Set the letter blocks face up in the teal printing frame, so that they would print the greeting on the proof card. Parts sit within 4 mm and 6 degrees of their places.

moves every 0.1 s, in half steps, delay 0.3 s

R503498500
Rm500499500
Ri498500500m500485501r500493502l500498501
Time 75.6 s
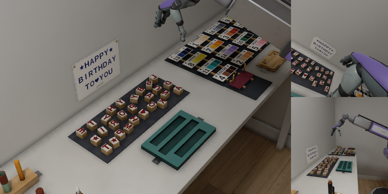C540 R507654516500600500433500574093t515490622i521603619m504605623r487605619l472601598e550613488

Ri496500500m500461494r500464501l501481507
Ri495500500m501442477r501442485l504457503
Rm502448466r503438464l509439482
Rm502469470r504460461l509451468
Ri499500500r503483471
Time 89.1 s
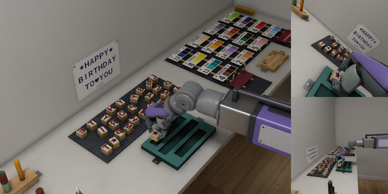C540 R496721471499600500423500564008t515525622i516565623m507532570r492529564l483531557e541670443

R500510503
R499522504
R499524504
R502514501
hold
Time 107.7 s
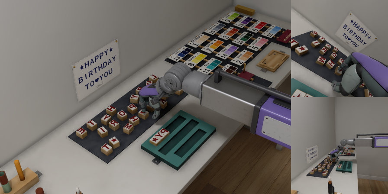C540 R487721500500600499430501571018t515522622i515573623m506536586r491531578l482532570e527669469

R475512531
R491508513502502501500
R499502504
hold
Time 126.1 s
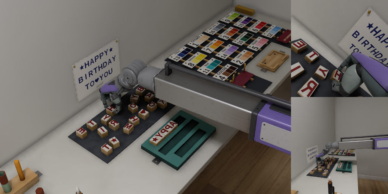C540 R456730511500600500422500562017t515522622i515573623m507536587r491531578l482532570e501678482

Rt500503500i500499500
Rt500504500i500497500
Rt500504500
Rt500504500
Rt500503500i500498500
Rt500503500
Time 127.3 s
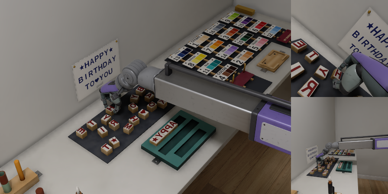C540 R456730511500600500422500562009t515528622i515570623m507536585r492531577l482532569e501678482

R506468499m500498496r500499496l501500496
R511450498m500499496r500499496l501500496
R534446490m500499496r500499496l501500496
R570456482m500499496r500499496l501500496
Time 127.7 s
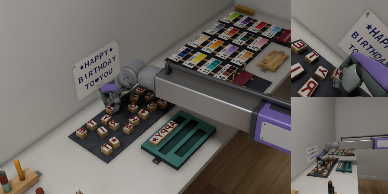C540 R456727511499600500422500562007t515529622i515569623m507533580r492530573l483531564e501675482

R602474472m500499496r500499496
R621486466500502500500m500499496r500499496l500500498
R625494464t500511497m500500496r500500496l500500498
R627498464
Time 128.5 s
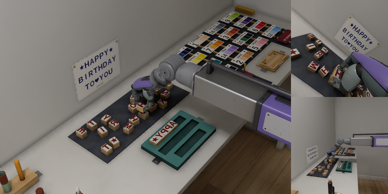C540 R491719501499600500422499563006t515529622i515569623m507532572r492529566l484531556e534668470

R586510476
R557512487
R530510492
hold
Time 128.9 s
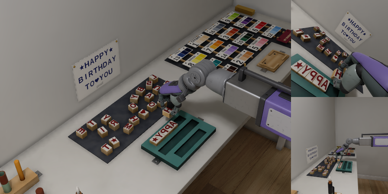C540 R511720496500600500423499563007t515529622i515569623m507533570r492528564l484531556e553669463

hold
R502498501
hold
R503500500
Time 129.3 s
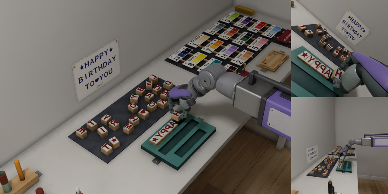C540 R515722495500600500423500563007t515529622i515569623m507533570r492528564l484531556e557670462

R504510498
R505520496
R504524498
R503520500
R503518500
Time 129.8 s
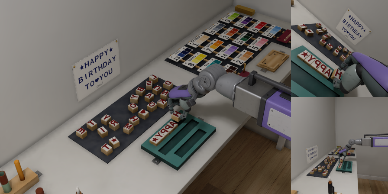C540 R515724494500600500423500563007t515529622i515569623m507533570r492528564l484531556e557672462

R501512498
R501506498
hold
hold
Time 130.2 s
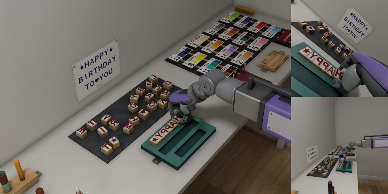C540 R515727494500600500423500563007t515529622i515569623m507533570r492528564l484531556e557675462

hold
R500504500t501506498i501494499r500500499
R498506499t500501500i500501500r500500501
R501506498t500499500r499500500
Rr500500499
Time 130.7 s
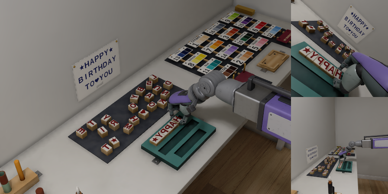C540 R515728494500600500423500563007t515529622i515570623m507533570r492528564l484531556e557675462

R503500500t500499500i500501500r500500499
Rt500498500
Rt500497500i500501500
Rt500496500i500501500
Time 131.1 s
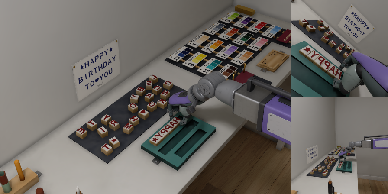C540 R515729494500600500423500563009t515529622i515572623m507533570r492528565l484531556e557676462

R500496500
R500490500i500499500
R503476500t500498500m500500503r500500502l500500502
R500464497500502500500t500497500i500499500m500502505r499501505l499500505
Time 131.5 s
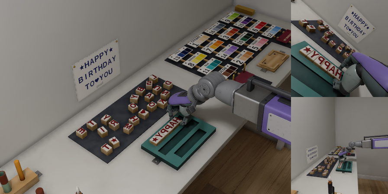C540 R515729494500600500423500563012t515526621i515573623m507533570r492528565l484531556e557676462

R481462492m500502508r499501505l499501510
R457466481499504502500i500501500m500500509r500501504l499500507
R431480470499506502500m499502509r500502505l500500506
R411488463500508500500m499502507r500502505l500500505
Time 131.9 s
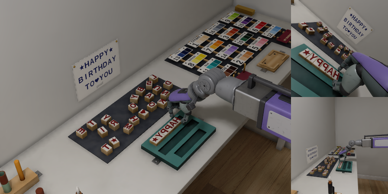C540 R514723493500600500423500564015t515523621i515572623m507534575r492529570l483531561e556672461

R400496457500510500500
R397498455502510501500m500501503r500501503
R397498455502510501500r500500502l500501502
R397498455500508500500l500501502
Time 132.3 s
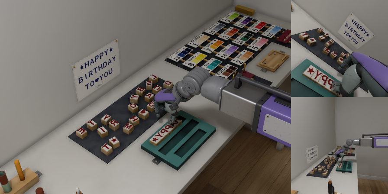C540 R498721487500600500427501568017t515522621i515573623m506536584r492531576l482531568e541669456

R398500456499508502500m500500501l500501502
R401502456499508502500
R412504461500508503500
R431506470502508501500
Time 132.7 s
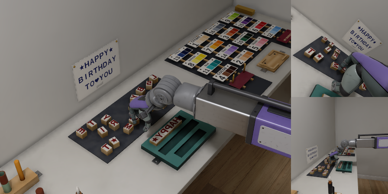C540 R478721478501600500431501572017t515522621i515573623m506536586r492531578l482532570e522670448

R454510479
R472510487
R489506495499500502500
hold
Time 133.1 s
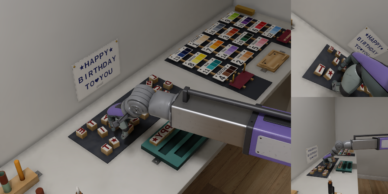C540 R463723472500600500435500576017t515522621i515573623m506536587r492531578l482532570e507671443

hold
hold
R503502500500506500500
R503510500500512500500
R503518500500514500500
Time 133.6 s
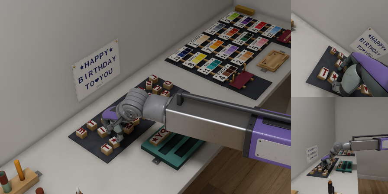C540 R462724471500600500435500576017t515522621i515573623m506536587r492531578l482532570e506672442

R503522500500510500500
R503522500
R503518500
hold
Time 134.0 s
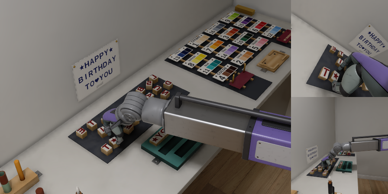C540 R462727471500600500440500580017t515522621i515573623m506536587r492531578l482532570e504675441

R502502501
hold
hold
hold
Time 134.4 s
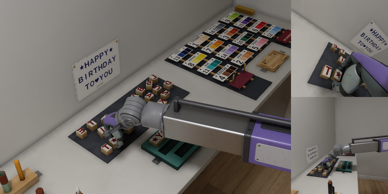C540 R462730471500600500441500581017t515522621i515573623m506536587r492531578l482532570e504677441

Rt501503500i500498500
Rt501504500i500497500
hold
Rt500503500i500497500
Rt500503501i500497500
Ri500497500
Rt499500500i500499500
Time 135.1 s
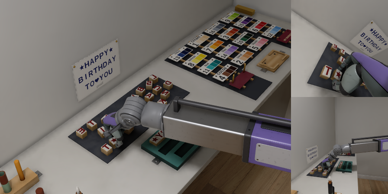C540 R462730471500600500441500581012t515526621i515570623m506536587r492531578l482532570e504677441

Rt500505498i500495499m500500499r500500498l501500499
R503498500t501509496i501490498m500498496r500499496l501499497
Rt501511496i501489498l502499496
R503494500t501511497i501489498m500498496r500499496l502499496
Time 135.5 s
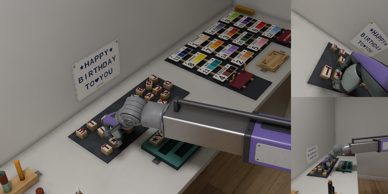C540 R462730471500600500441500581011t515526622i515569623m506536586r492531578l482532570e504677441

R503486500m500498496r500499496l502500496
R504472501i502489498m500498496r500499496l501499496
R504456501m500499496r500499496l501499496
R520450510500498500500m500499496r500499496l501499496
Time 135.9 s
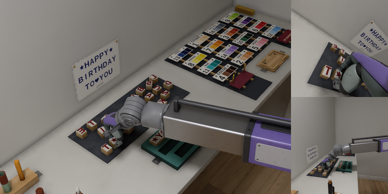C540 R462729471500600500441500581008t515528621i515568623m506534582r492530574l483531565e504677441

R550454524500494500500m500499496r500499496
R579466538500490500500m500499496r500499496
R598482546500488500500m500499496r500499496l500501499
R604492551500488500500
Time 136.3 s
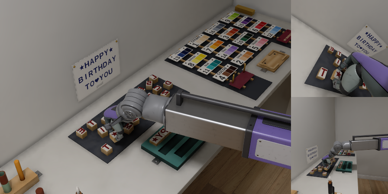C540 R465721473500600500440500580007t515528621i516568623m507532577r492529569l484530560e508670442

R607498553500488500500m500500497r500500497l500501499
R607498553500488500500
R608498551500488500500
R606498552500488500500m500501498r499500497l500501499
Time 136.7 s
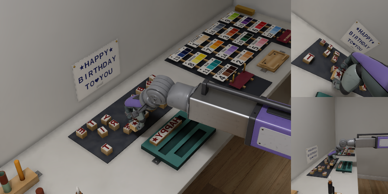C540 R484719482500600500433500575007t515528621i516568623m507532573r492528566l484530558e527668451

R607500553500486500500
R600502550500488500500
R588506542500490500500
R565510530501492498500
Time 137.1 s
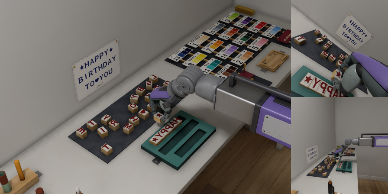C540 R504719492499600500427500569007t515528621i516568623m507532571r492528565l483531556e546668460

R543512519
R522510511
hold
hold
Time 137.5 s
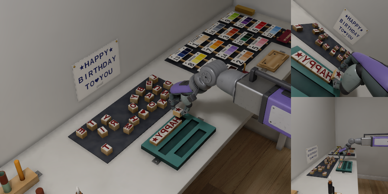C540 R517721498500600500423500564008t515528621i516568623m507533570r492528564l483531556e559670465

hold
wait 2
R502510497
R502520497
R502524497
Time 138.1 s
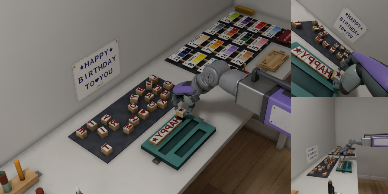C540 R518722499500600500423500564008t515528621i516568623m507533570r492528564l483531556e559670466

R503520500
R503516500
R502514501499500502500
hold
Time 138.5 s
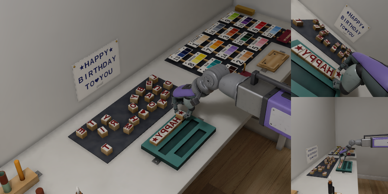C540 R519726499500600500423500564008t515528621i516568623m507533570r492528564l483531556e559674465

hold
hold
R503502500t502508498i501492499r500501499
R501506498t500503500i500497500r500500499
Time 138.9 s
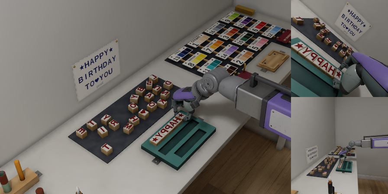C540 R519728499500600500423500564007t515528621i516568623m507533570r492528564l483531556e560675466

Rt500499500i500501500r500499500
Rr500499500
R503500500t500499500
Rt500499500i500501500
Rt500497500i500501500m500500501r500501500l500500501
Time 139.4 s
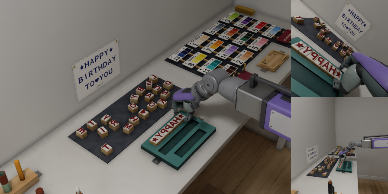C540 R518729499500600500423500564010t515526622i516570623m507533570r492528565l483531556e560676465

Ri500501500
R502496501t500497500
R502490501
R502476501t500498500m500500503r500500502l500500502
R499462502500498500500i500501500m500502505r500500503l500500505
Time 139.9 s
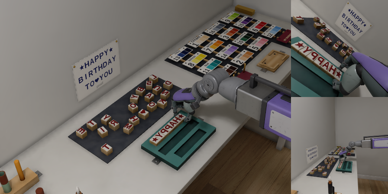C540 R519729499500600500423500564012t515525621i516571623m507533571r492528565l483531557e560676466

R479460515500492500500m500502509r499502509l500500507
R456466530500486500500t500499501i499501500m500501506l500500510
R429480550500478500500i499501500m500501504r500501505l500500505
R414490561500474500500m500501506r500501503
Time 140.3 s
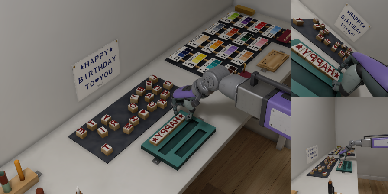C540 R518724499500600500423500564015t515523621i516572623m507534575r492528568l483531559e559672467

R405498567500472500500r500501503l500501502
R405500567500472503500m499501505
R404500568500470503500m499501503l500501505
R405500567500470503500
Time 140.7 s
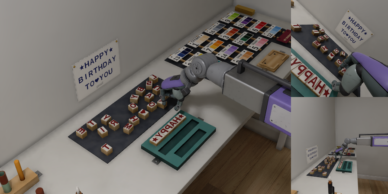C540 R504721509501600500415501552017t515522622i515573623m507535582r492530575l482531566e545670481

R415504559502474501500l500501502
R430508548502478501500l500500501
R454512533499486502500
R473510520499492502500l500500501
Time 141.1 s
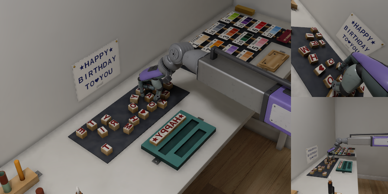C540 R486721521500600500406500534017t515522622i515573623m506536586r491531578l482532570e528670499

R489506509
hold
hold
hold
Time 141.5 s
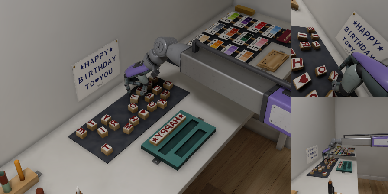C540 R477724528500600499403500526017t515522622i515573623m506536586r491531578l482532570e522672506

R503510500
R503524500
R503530500
R503526500
R503514500
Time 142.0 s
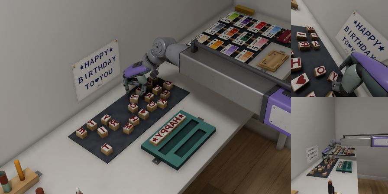C540 R477725528500600500403500526017t515522622i515573623m506536586r491531578l482532570e522674506

hold
hold
Rt500502500i500498500
Rt500506500i500495500
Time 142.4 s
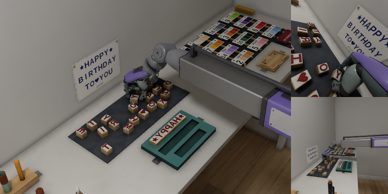C540 R477730528500600500403500526017t515522622i515573623m506536586r491531578l482532570e522678506

hold
Rt500505500i500495500
Rt500501500i500498500
Rt501505498i501493499m500500499r500500498l501500500
Rt501510496i502489498m501499496r500499496l501499497
